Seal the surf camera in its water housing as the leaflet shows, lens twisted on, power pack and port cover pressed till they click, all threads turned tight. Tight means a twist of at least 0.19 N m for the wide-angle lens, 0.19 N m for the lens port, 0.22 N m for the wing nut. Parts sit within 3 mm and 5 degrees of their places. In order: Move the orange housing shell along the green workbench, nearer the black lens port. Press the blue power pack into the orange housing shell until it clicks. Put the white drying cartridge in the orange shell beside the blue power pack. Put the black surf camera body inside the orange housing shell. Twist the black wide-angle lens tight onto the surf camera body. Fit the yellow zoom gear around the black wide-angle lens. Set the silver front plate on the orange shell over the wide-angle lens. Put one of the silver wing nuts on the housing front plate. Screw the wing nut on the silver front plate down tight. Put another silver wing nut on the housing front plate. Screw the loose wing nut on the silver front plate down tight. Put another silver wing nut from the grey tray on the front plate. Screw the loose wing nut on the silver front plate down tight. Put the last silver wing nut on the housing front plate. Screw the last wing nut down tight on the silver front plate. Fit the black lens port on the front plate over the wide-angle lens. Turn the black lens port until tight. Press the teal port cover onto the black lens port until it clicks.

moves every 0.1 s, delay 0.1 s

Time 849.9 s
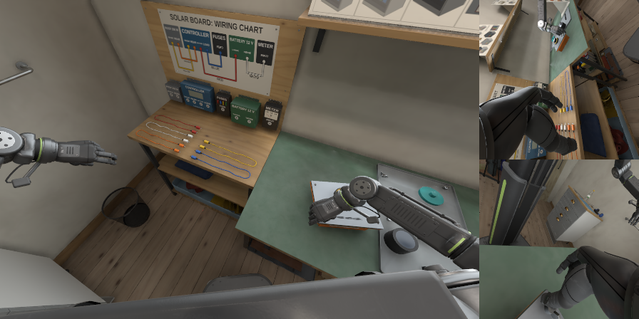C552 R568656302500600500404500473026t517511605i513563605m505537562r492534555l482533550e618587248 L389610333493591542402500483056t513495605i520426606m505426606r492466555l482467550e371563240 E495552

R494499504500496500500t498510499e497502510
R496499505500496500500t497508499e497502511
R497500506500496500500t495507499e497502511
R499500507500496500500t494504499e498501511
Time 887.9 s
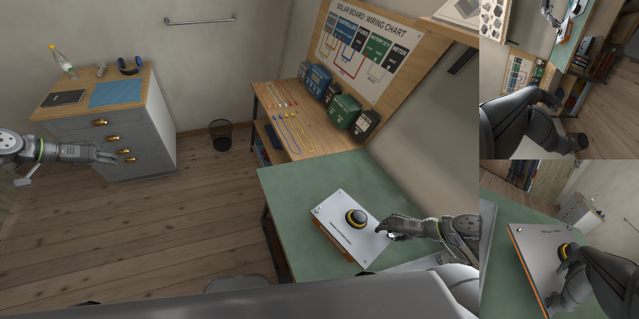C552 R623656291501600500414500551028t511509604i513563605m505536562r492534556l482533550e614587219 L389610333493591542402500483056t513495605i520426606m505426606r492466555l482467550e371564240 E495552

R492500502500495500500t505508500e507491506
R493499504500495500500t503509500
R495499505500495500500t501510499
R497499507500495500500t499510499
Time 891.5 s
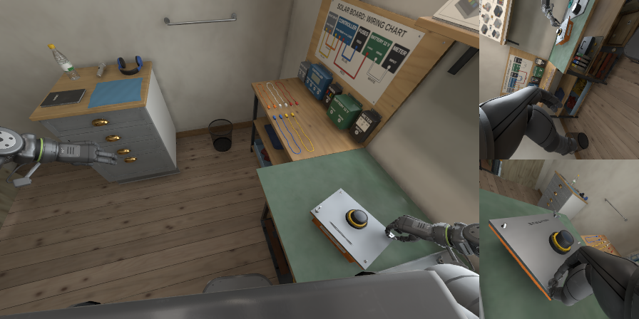C552 R629656291500600500434500575006t510525604i514550604m505537555r492534550l483534545e616583215 L389610333493591542402500483056t513495605i520426606m505426606r492466555l482467550e371564240 E495552

R500500499500522500500t503505499i500495499m500501501l499501500e485512483
R500500499501522500500m500500502r499501501l500500501
R500500499501521500500e485510485
R500500499501521500500t504506499i500493498e484512486
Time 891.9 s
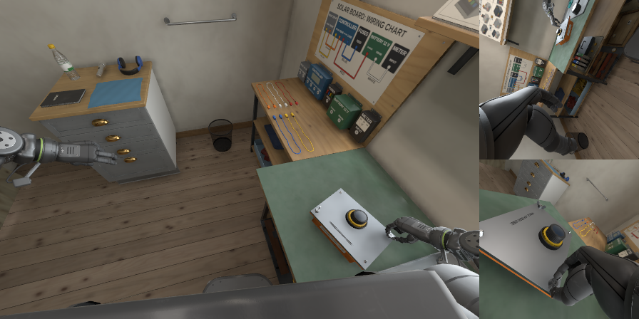C552 R629656291500600500457500590006t509525603i514550605m505538554r492535548l482534544e611586209 L389610333493591542402500483056t513495605i520426606m505426606r492466555l482467550e371564240 E495552

R501500499500522500500
R501500499500522500500
R501500499500522500500t505508499i501492498m500500499r500500499
R501500499500522500500t505506499l500501499
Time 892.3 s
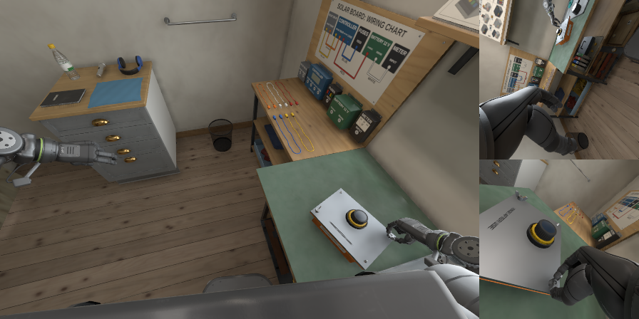C552 R629656291500600500483500598006t508525603i514550605m505537555r491535549l482534544e606589204 L389610333493591542402500483056t513495605i520426606m505426606r492466555l482467550e371564240 E495552

R501500499500522500500t505505499i500494498
R501500499501522500500t506504500i500495499
R501500499501522500500t506503500i499496499m500500502r500500501l500499501
R501500498500522500500t506503500i499497499r500500502l501499502
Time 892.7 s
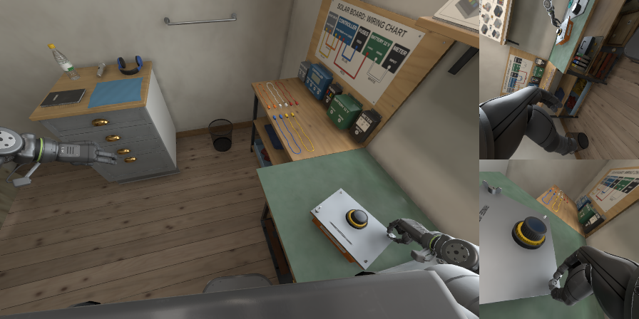C552 R629656291500600500510500600006t506525604i515550605m505537554r491535549l482535544e602592201 L389610333493591542402500483056t513495605i520426606m505426606r492466555l482467550e371564240 E495552

R502500498500522500500t507502500m500499503r500499503l501499503
R502500498500522500500i499498499m500499503
R502500498500522500500t508501501m500500503r500499502l500499502
R502500498500522500500r500500502l500499502
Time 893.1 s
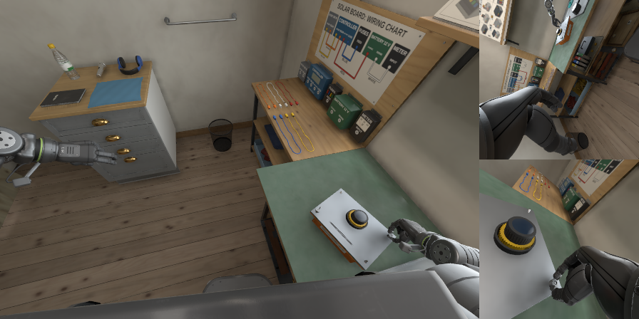C552 R629656291500600501536499593006t505525603i515550605m505536557r491534551l482534546e594599200 L389610333493591542402500483056t513495605i520426606m505426606r492466555l482467550e371564240 E495552

R502500498500522500500m500500502
R502500498500516500500i498498500
Ri498502500r500500501l500500501
Rm500500501
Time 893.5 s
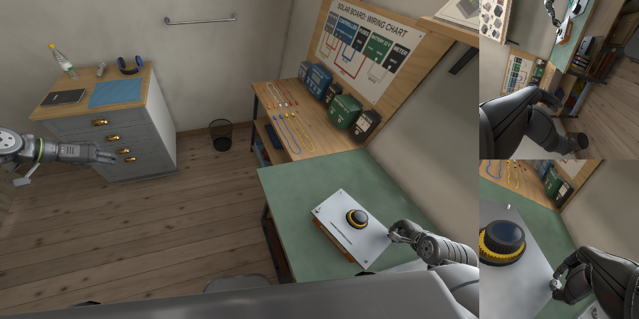C552 R629656291500600501558499582006t503524604i515550605m505536560r491534553l482533548e586607203 L389610333493591542402500483056t513495605i520426606m505426606r492466555l482467550e371563240 E495552

Ri498502500
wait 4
Rr500500501
hold
hold
R501500499500500500500
hold
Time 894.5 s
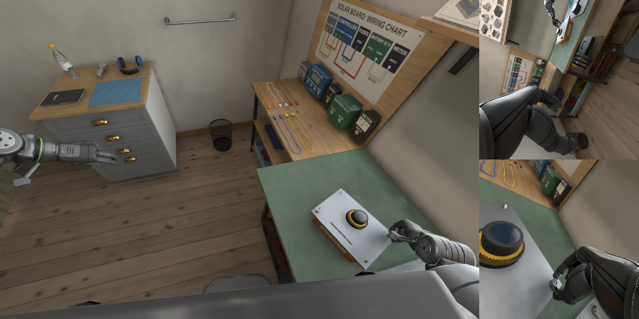C552 R629656291500600501559499581006t503525604i515550605m505536561r492534555l482533549e585608203 L389610333493591542402500483056t513495605i520426606m505426606r492466555l482467550e371564240 E495552

hold
hold
R501500499500500500500
hold
hold
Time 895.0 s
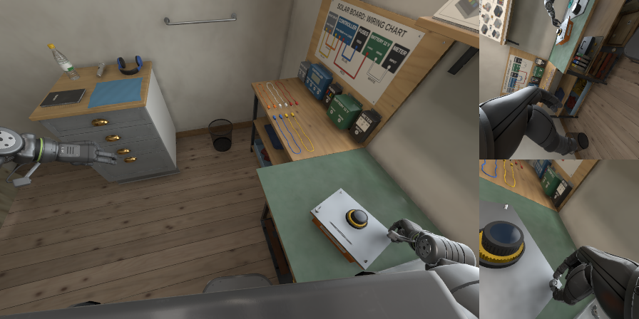C552 R629656291500600501559499581006t503525604i515550605m505536561r492534555l482533549e585608203 L389610333493591542402500483056t513495605i520426606m505426606r492466555l482467550e371564240 E495552

hold
R501500499500500500500
hold
hold
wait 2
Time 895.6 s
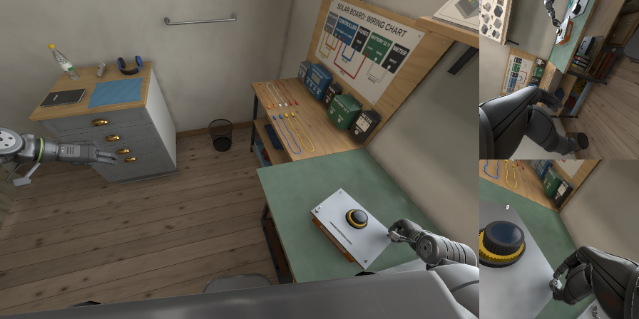C552 R629656291500600501558499582006t503524604i515550605m505536561r492534555l482533549e586607203 L389610333493591542402500483056t513495605i520426606m505426606r492466555l482467550e371564240 E495552

Rt510500501i498504500m500500501
Rt510495501i499509500l500500501
Rt509491501i498513500m500500501r500500501
Rt510490501i498514501m500500501
Rt512489501i498516501
Rt508494500i497514500
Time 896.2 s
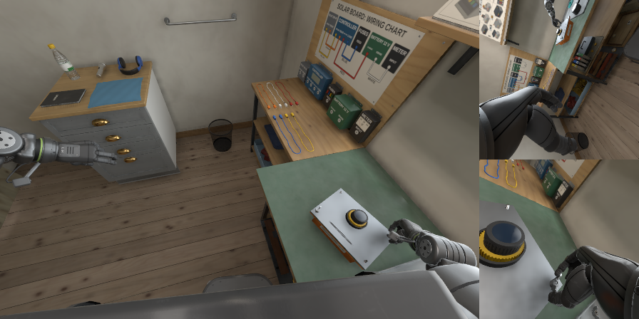C552 R628656291500600501558499582018t510516604i514558605m505536562r492534555l482533550e586607203 L389610333493591542402500483056t513495605i520426606m505426606r492466555l482467550e371564241 E495552

Rt502498500i497510499
Rt499501500i499500500
R501500499500501500500i500496500
R501499498499502500500
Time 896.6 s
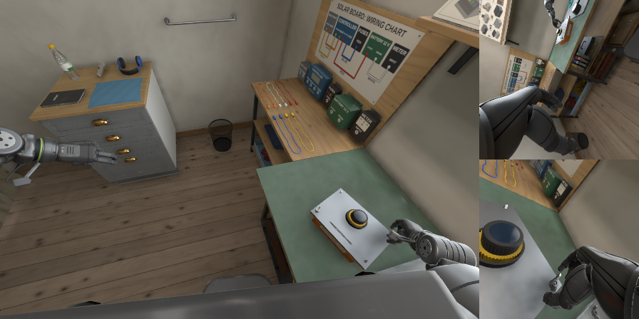C552 R629656291500600501558499581027t514513604i512569605m505536562r492534556l482533550e585607203 L389610333493591542402500483056t513495605i520426606m505426606r492466555l482467550e371564240 E495552

hold
hold
hold
R501493499
R501485499
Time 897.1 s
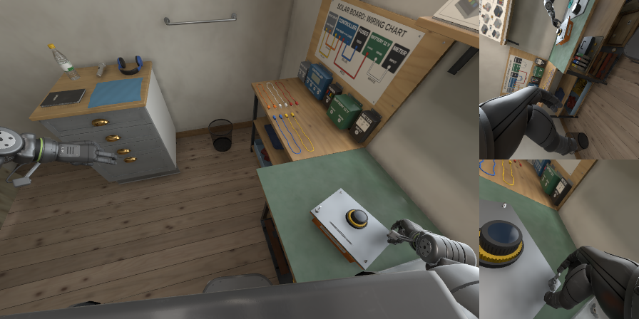C552 R629655291500600500560500580024t513514604i512565605m505536562r492534556l482533550e585608203 L389610333493591542402500483056t513495605i520426606m505426606r492466555l482467550e371564240 E495552

R500476499
R501470498500501499500t499502500i500498500
R507459496498502499500t499504500i500496500
R518453493496506498500
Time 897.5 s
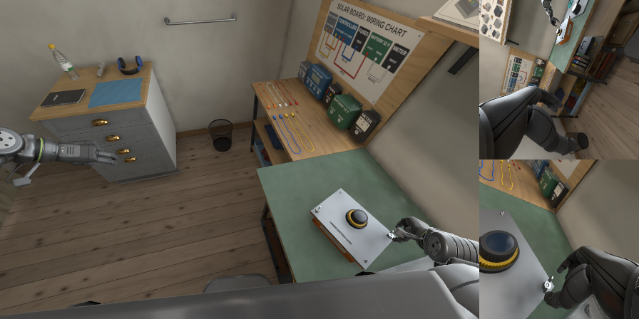C552 R629648291500600500560500580024t513514604i512565605m505536562r492534556l482533550e587606202 L389610333493591542402500483056t513495605i520426606m505426606r492466555l482467550e371564240 E495552

R539465486494514498500t500504500i500496500
R559485479494522498500t500504500i500496500e528483508
R572505476496529499500t500504500i500496500e524487511
R575518474499532499500t500501500i500499500e517496516
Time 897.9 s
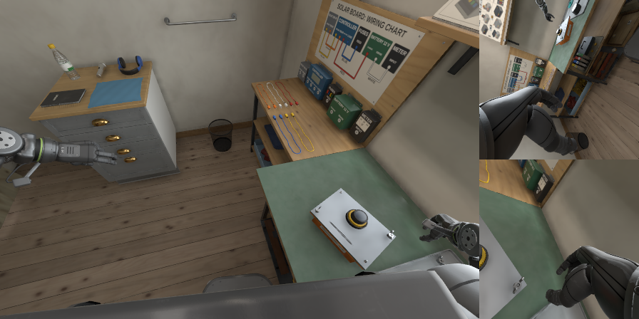C552 R638636287502600495568502573018t512518604i512561605m505536562r492534556l482533550e595602204 L389610333493591542402501483056t513495605i520426606m505426606r492466555l482467550e371564241 E495552

R572531474503532499500t501505499i501494499m500500499r500500499l501500499
R564541475506529499500t501500500i501500500m500501500r500499500l501500500
R548550480506523498500t501504499i501496499m500500499r500500499
R531553486504516498500t500499501i500501501m500500501r500500501
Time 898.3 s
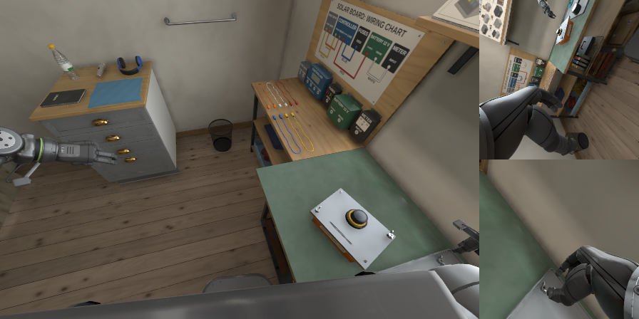C552 R667645277499600496593502538011t513523604i513556605m505536562r492534555l482533549e599602211 L389610333493591542402500483056t513495605i520426606m505426606r492466555l482467550e371564240 E495552

R516545492502509498500t500502500i500499500r500501500
R506532496t500506499i500495499m500500499r500500499l500500499
R501517498t499499500i499500500m499500500r500499500l500500501
R499508499m499500500
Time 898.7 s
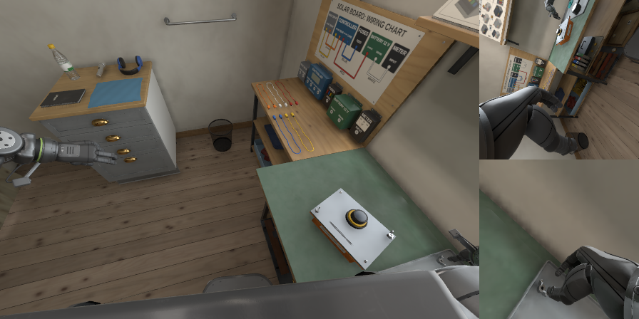C552 R675660274499600500597501524011t513523604i513556605m505536562r492534555l482533550e597607218 L389610333493591542402500483056t513495605i520426606m505426606r492466555l482467550e371564240 E495552

Rm500500501r500500501l500500501
hold
hold
hold
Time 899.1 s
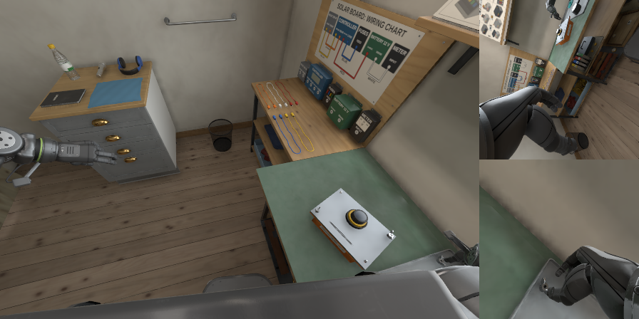C552 R675663274500600500597500524012t512522604i513556605m505536562r492534556l482533550e597607219 L389610333493591542402500483056t513495605i520426606m505426606r492466555l482467550e371564240 E495552

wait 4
R501511498501501500500
R501522498501502501500t500503500i500498500
R501528498r500500499
R501525499t501508498i501493498m500500498r500500498l500500498
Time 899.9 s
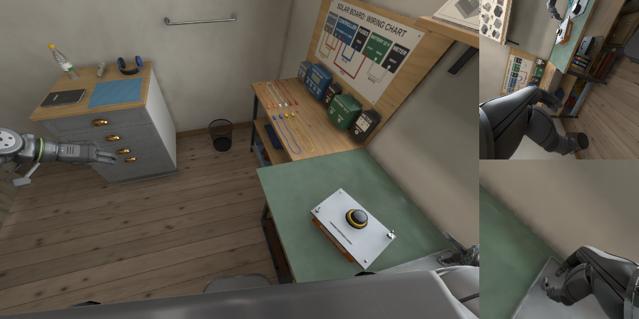C552 R675667274500600501597500523012t512522604i513556605m505536562r492534556l482533550e596608220 L389610333493591542402500483056t513495605i520426606m505426606r492466555l482467550e371564240 E495552

R500516499t500501500i500499500m500501500r500500499l500500499
R500507499t500504499i500496499m500500499
Rt501507498i501494498m500500498r500501498l500500498
Rt501510497i502490497r500500497l501500498
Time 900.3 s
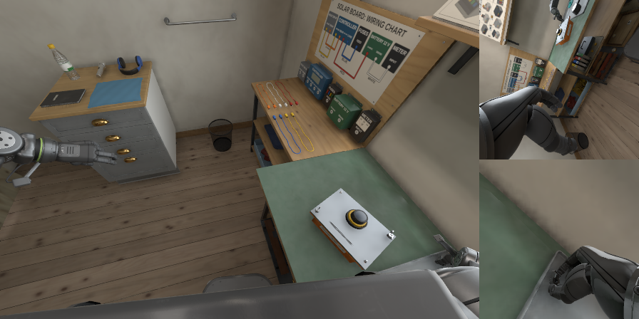C552 R675673274499600501597500522006t513526604i513553605m505537562r492534555l482533549e596610223 L389610333493591542402500483056t513495605i520426606m505426606r492466555l482467550e371564240 E495552

Rm500500497
Ri501492498m500500497r500500498l501501498
Rr500500498
Rt501509498m500500497r500500498l500500498
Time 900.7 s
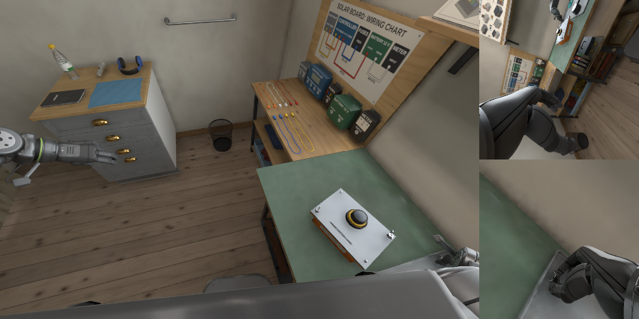C552 R675674274500600501598500522003t513528603i514551604m505537558r492534552l483533547e596610223 L389610333493591542402500483056t513495605i520426606m505426606r492466555l482467550e371564240 E495552

Rr500500498l500500498
hold
Rt501509497i501491497m500500498r500501498l500501498
hold
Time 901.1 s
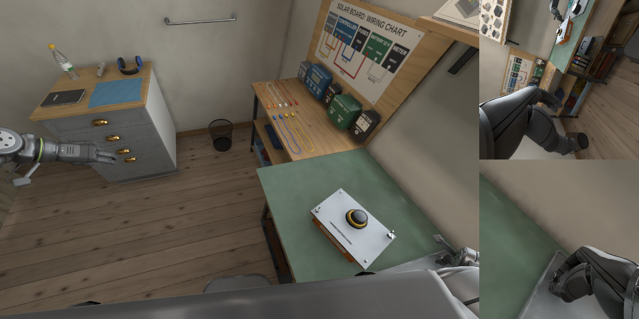C552 R675674274500600501597500522002t513529604i513551604m506537555r492534550l482533545e596610223 L389610333493591542402500483056t513495605i520426606m505426606r492466555l482467550e371564240 E495552

R500498499
R500493499t501510497m500501498r500501499l500501499
R500482499
R500470499
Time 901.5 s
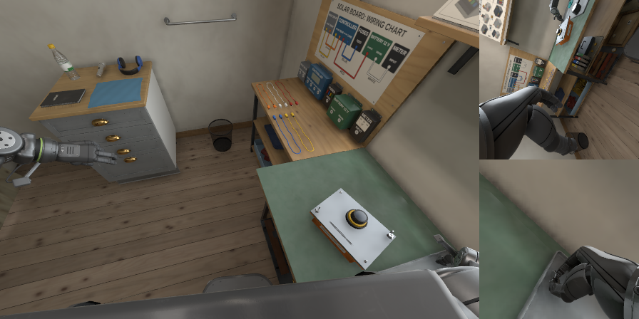C552 R675673274500600501597500522002t513529604i513551604m506537554r492535548l482534543e596609222 L389610333493591542402500483056t513495605i520426606m505426606r492466555l482467550e371564240 E495552

R500454499e507488483
R499442500
R492436506500497500500
R482440514500493500500
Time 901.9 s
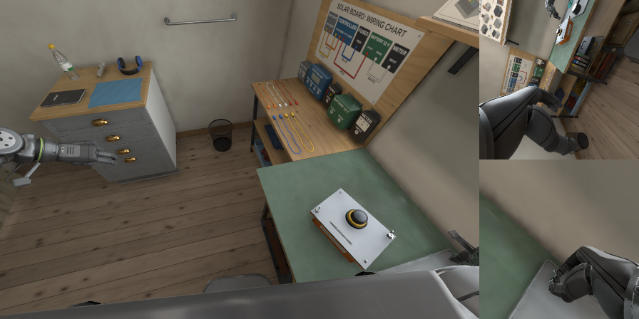C552 R675658274500600501598500522003t513529604i513551604m506538552r492535547l482535543e597606217 L389610333493591542402500483056t513495605i520426606m505426606r492466555l482467550e371564240 E495552

R468455525500484500500
R456473535500476501500
R447488541500471501500
R443496544500469501500
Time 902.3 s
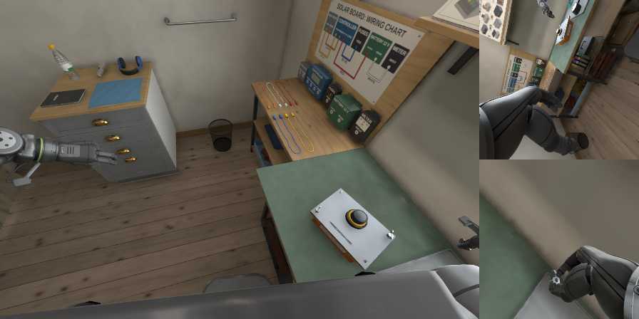C552 R665641282501600501592499538003t513529604i513551604m506538552r492535547l482535543e599603212 L389610333493591542402500483056t513495605i520426606m505426606r492466555l482467550e371564240 E495552

R442499545500469501500e505496501
R442499546500469501500
R442500546501469501500
R441500546501470502500
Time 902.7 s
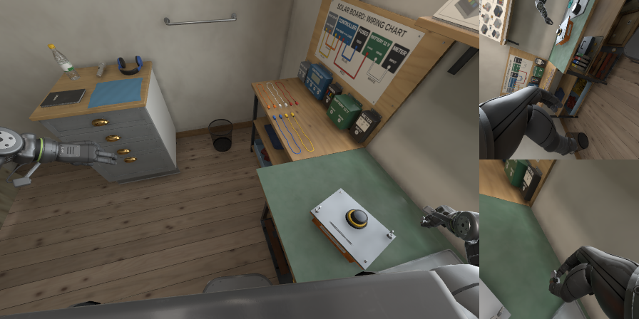C552 R645639298501600500572500570003t513529604i513551604m506538552r492535547l482535543e600602212 L389610333493591542402500483056t513495605i520426606m505426606r492466555l482467550e371564240 E495552

R441499546501470502500
R441499546501470501500
R442500546501469501500
R444502544501469501500
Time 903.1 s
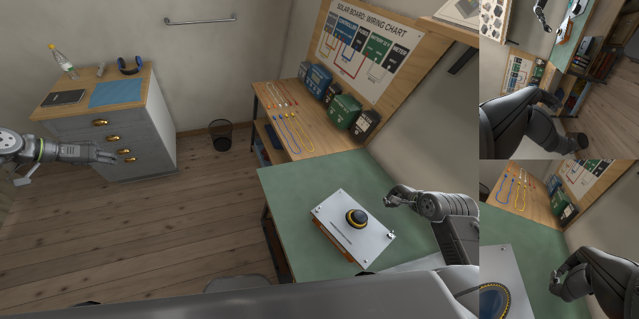C552 R623639315500600500541500591003t513529604i513551604m506538552r492535547l482535543e604601220 L389610333493591542402500483056t513495605i520426606m505426606r492466555l482467550e371564240 E495552

R451508538501473501500
R461514531501479501500
R475520519501487501500
R487522509
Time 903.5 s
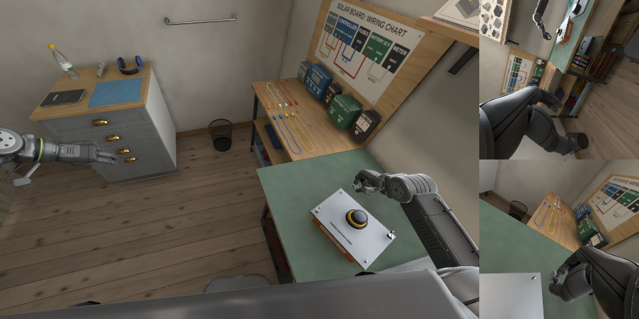C552 R605642329500600500508500600003t513529604i513551604m506538552r492535547l482535543e608600231 L389610333493591542402500483056t513495605i520426606m505426606r492466555l482467550e371564240 E495552

R496517502
R499508500
hold
hold
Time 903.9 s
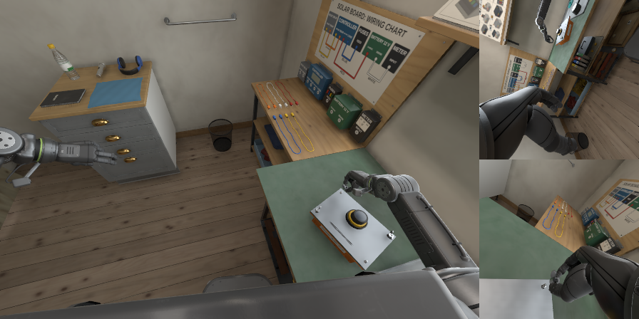C552 R602648332499600500503500600003t513529604i513551604m506538552r492535547l482535543e607602234 L389610333493591542402500483056t513495605i520426606m505426606r492466555l482467550e371563240 E495552

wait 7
R501499499
hold
hold
hold
R500501499
R500503499
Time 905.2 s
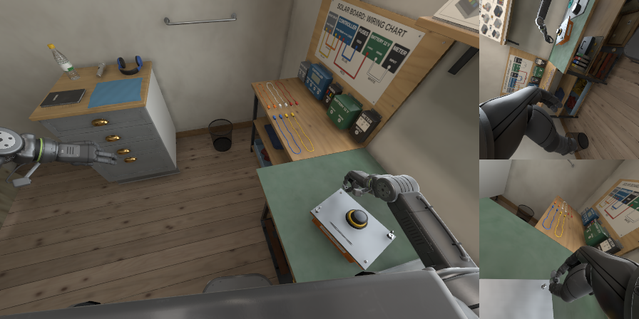C552 R602648332499600500503500600003t513529604i513551604m506538552r492535547l482535543e607602234 L389610333493591542402500483056t513495605i520426606m505426606r492466555l482467550e371563240 E495552

R500504499500500501500
R501505499
R501506499
R501506499
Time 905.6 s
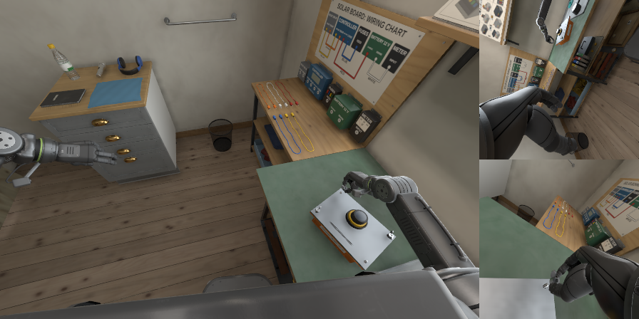C552 R602650332498600500503500600003t513529604i513551604m506538552r492535547l482535543e607603234 L389610333493591542402500483056t513495605i520426606m505426606r492466555l482467550e371563240 E495552

R500505499
R500505499
R500506499
R500506499
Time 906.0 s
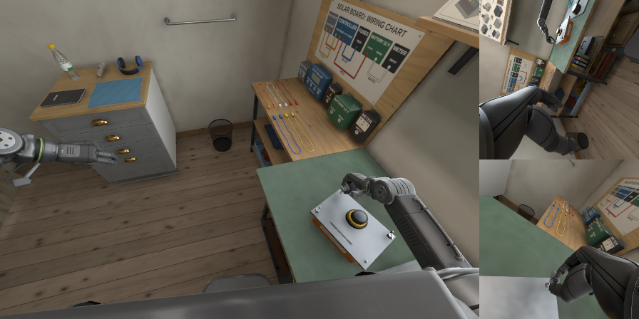C552 R602652332498600500503500600003t513529604i513551604m506538552r492535547l482535543e606603234 L389610333493591542402500483056t513495605i520426606m505426606r492466555l482467550e371563240 E495552

R501505499
R501504499
R501503500
R500502500
